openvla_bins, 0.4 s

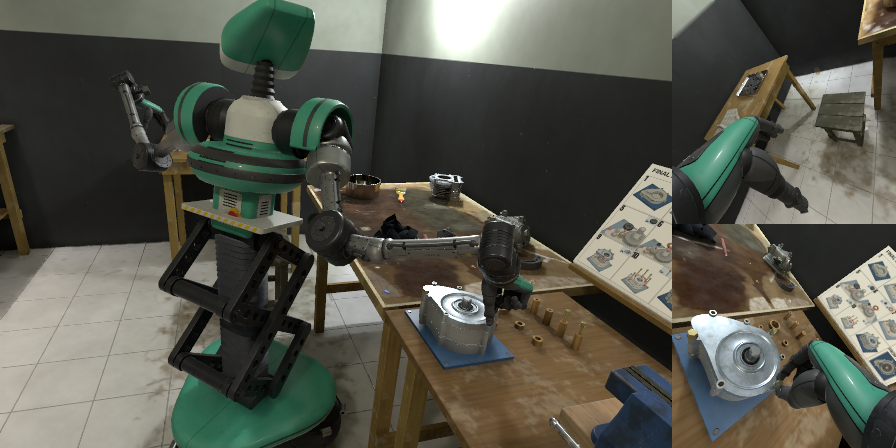R 309 183 834, -6 92 40, 69 -25 68, 0, tips 11 37 125, 18 57 126, 7 45 71, -10 41 64, -22 40 58. L -706 -360 1639, -6 92 39, -50 32 -81, 96, tips 15 12 123, 21 -106 124, 4 -106 125, -13 -107 122, -28 -104 102. Base. Camera 581, 6 -92 -39

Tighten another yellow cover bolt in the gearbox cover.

128 128 128 128 128 128 5 127 119 130 126 137 130 128 128 128 128 128 128 128 128 128 128 128 128 128 128 128 255 128 128 128 128 128 128 128 128 128 128 128 128 128 128 128 128 128 128
